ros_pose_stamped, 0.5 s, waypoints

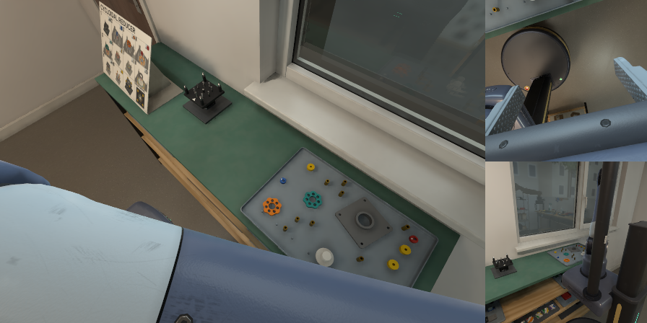R 268 -349 356, 0 0 -100, 0 -100 0, 110. Base. Camera 219 -229 691, 32 40 -86, 70 -71 -7
pose: {position: {x: 0.2682, y: -0.3489, z: 0.3555}, orientation: {x: -1.000, y: 0.000, z: 0.000, w: 0.000}}
gripper: {position: 0.1100}
base: {forward: 0.0000, left: 0.0000, turn_left: 0.000}

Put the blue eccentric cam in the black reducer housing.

pose: {position: {x: 0.3797, y: -0.2574, z: 0.3050}, orientation: {x: -1.000, y: 0.015, z: 0.001, w: 0.000}}
base: {forward: 0.0001, left: -0.0001, turn_left: 0.000}
